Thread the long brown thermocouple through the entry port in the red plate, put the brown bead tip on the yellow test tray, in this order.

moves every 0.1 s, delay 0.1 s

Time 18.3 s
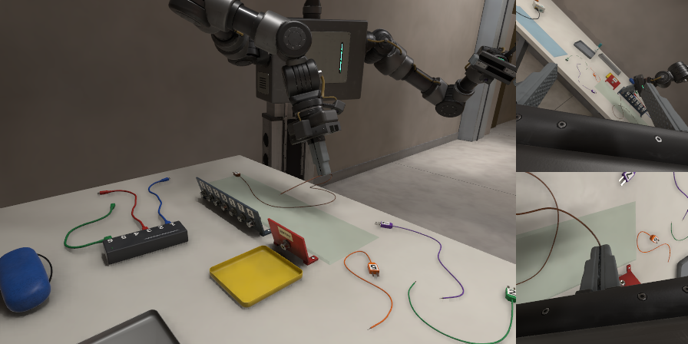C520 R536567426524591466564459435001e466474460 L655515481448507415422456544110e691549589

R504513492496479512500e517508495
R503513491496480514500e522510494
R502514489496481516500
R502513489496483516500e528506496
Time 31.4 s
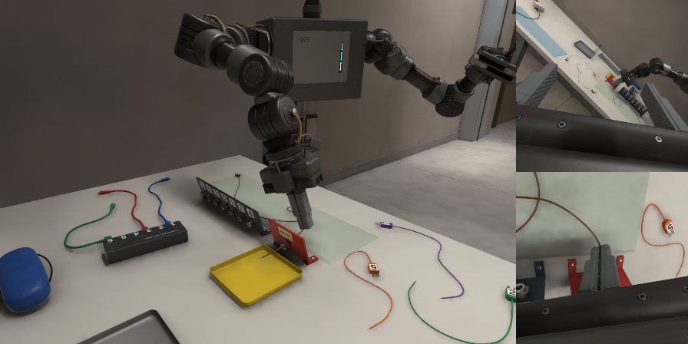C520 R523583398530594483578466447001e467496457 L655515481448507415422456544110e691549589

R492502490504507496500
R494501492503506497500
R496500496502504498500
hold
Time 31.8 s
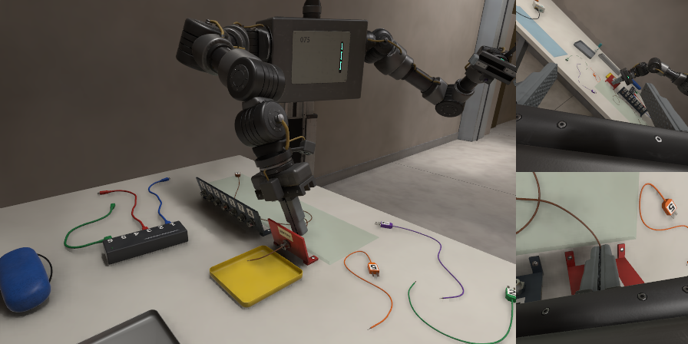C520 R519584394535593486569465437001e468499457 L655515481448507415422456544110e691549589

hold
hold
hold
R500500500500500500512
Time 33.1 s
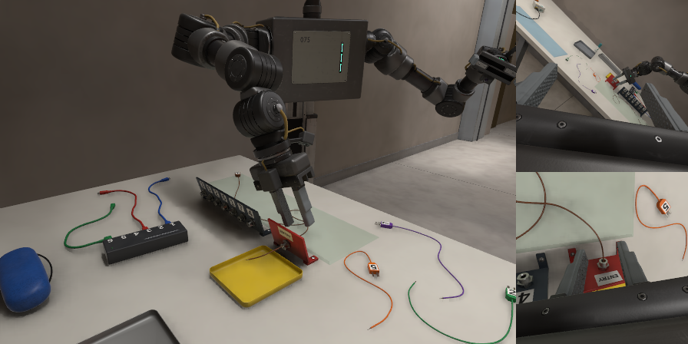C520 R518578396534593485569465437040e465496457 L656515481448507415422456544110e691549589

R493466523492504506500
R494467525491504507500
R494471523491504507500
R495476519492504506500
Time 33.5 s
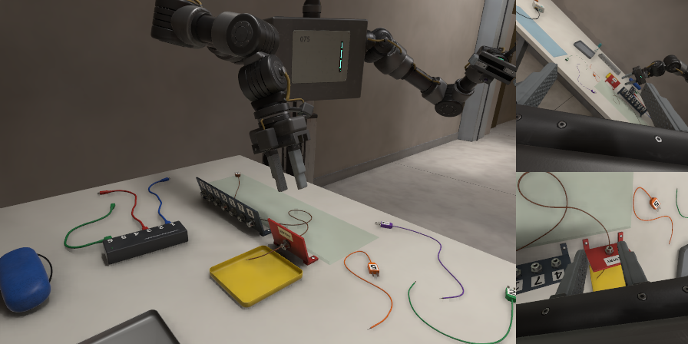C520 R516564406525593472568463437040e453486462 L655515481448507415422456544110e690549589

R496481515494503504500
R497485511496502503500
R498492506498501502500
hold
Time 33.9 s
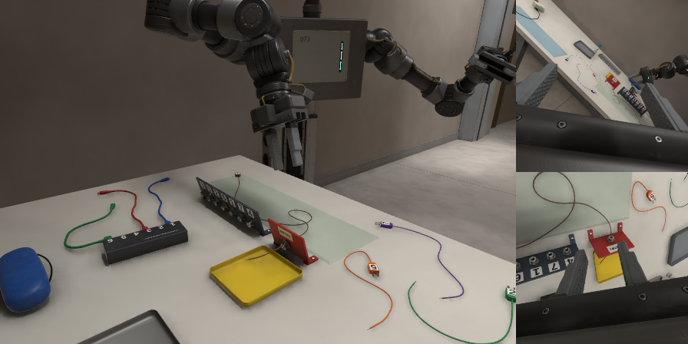C520 R514556411518591464568462438040e449480465 L655515481448507415422456544110e690549589

hold
hold
hold
hold
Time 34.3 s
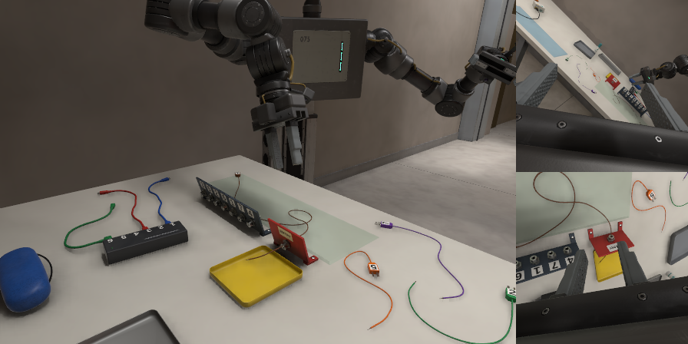C520 R514556412517591463568462438040e449480465 L655515481448507415422456544110e690549589

hold
hold
hold
hold
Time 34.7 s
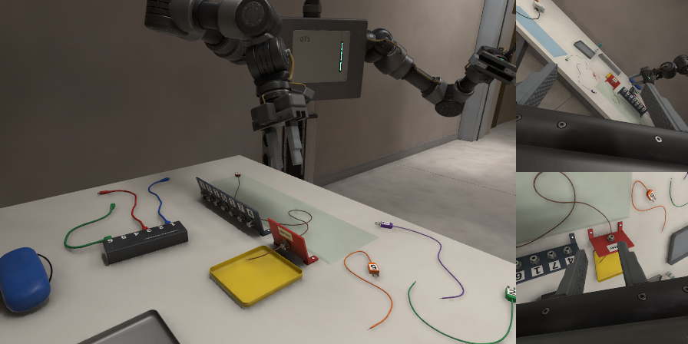C520 R514556412517591463568462438040e449480465 L655515481448507415422456544110e690549589

hold
hold
hold
hold
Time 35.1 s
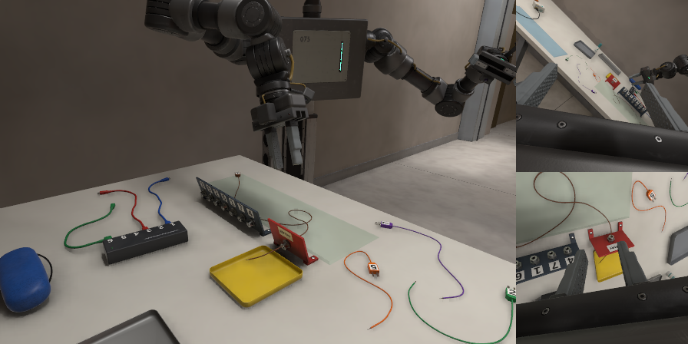C520 R514556412517591463568462438040e449480465 L655515481448507415422456544110e690549589

done
